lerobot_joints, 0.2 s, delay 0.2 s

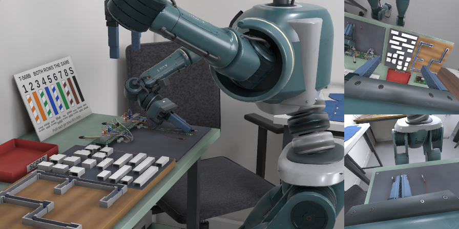R joints 75 31 -105 80 -51 104 -137, 318 -155 821, -87 7 -50, 0 99 13, 4. L joints 132 50 -98 113 -56 102 -116, 353 200 1126, 0 0 -100, 0 100 0, 110. Torso joints 348. Base. Camera -212 1418 1376, 33 -90 -29, -94 -35 1
{"right_j1.pos": 75.5, "right_j2.pos": 31.2, "right_j3.pos": -104.9, "right_j4.pos": 79.8, "right_j5.pos": -50.8, "right_j6.pos": 103.6, "right_j7.pos": -137.0, "right_grip.pos": 3, "left_j1.pos": 131.7, "left_j2.pos": 50.3, "left_j3.pos": -98.4, "left_j4.pos": 112.9, "left_j5.pos": -56.1, "left_j6.pos": 101.6, "left_j7.pos": -115.8, "left_grip.pos": 100, "t1.pos": 347.9, "forward.pos": 0.0, "left.pos": 0.0, "turn_left.pos": 0.0}

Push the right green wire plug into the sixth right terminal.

{"right_j1.pos": 83.1, "right_j2.pos": 33.3, "right_j3.pos": -105.1, "right_j4.pos": 88.6, "right_j5.pos": -57.8, "right_j6.pos": 99.1, "right_j7.pos": -135.2, "right_grip.pos": 0, "left_j1.pos": 131.7, "left_j2.pos": 50.3, "left_j3.pos": -98.4, "left_j4.pos": 112.9, "left_j5.pos": -56.1, "left_j6.pos": 101.6, "left_j7.pos": -115.8, "left_grip.pos": 100, "t1.pos": 348.2, "forward.pos": -0.2, "left.pos": -0.1, "turn_left.pos": 0.0}
